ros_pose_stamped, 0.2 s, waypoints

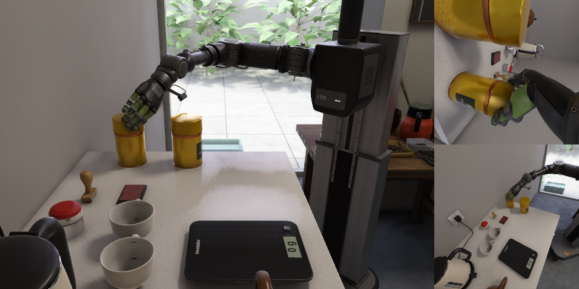R 651 -309 126, 65 -42 -63, 55 84 1, 80, tips 14 1 113, 24 97 111, 6 98 115, -12 91 112, -29 91 94. Camera 1154 532 453, -65 -65 -39, -71 70 0
pose: {position: {x: 0.6510, y: -0.3095, z: 0.1261}, orientation: {x: 0.260, y: 0.865, z: -0.117, w: 0.413}}
gripper: {position: 0.0798}
thumb: {thumb_x: 0.0141, thumb_y: 0.0014, thumb_z: 0.1135}
index: {index_x: 0.0240, index_y: 0.0968, index_z: 0.1108}
middle: {middle_x: 0.0056, middle_y: 0.0980, middle_z: 0.1145}
ring: {ring_x: -0.0118, ring_y: 0.0906, ring_z: 0.1121}
little: {little_x: -0.0288, little_y: 0.0906, little_z: 0.0945}

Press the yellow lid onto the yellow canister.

pose: {position: {x: 0.6500, y: -0.3099, z: 0.1136}, orientation: {x: 0.258, y: 0.868, z: -0.119, w: 0.407}}
gripper: {position: 0.0649}
thumb: {thumb_x: 0.0181, thumb_y: 0.0344, thumb_z: 0.1117}
index: {index_x: 0.0235, index_y: 0.0878, index_z: 0.1128}
middle: {middle_x: 0.0064, middle_y: 0.0830, middle_z: 0.1153}
ring: {ring_x: -0.0110, ring_y: 0.0897, ring_z: 0.1122}
little: {little_x: -0.0290, little_y: 0.0919, little_z: 0.0944}
